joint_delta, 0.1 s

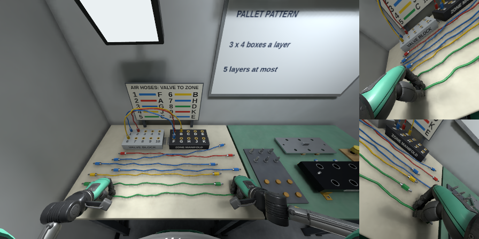R joints -1 78 -54 130 -3 -48 85, 284 -247 16, -1 3 -100, 100 1 -1, 1, tips 15 33 127, 24 48 125, 7 49 126, -9 40 59, -21 39 54. L joints -41 13 15 129 22 -53 -1, 275 306 16, -1 -3 -100, -100 -4 1, 1, tips 15 -36 126, 24 -51 126, 7 -52 126, -9 -40 59, -21 -39 53. Torso joints 399. Base. Head 0 40. Camera 88 0 617, 76 0 -65, 0 -100 0

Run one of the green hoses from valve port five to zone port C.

R510504506508521494489499t501521494i498495498m499493496r500501499l500500499 L512505502510501477507499t501483495i498508497m499507497r500499498l500500499 B500500500
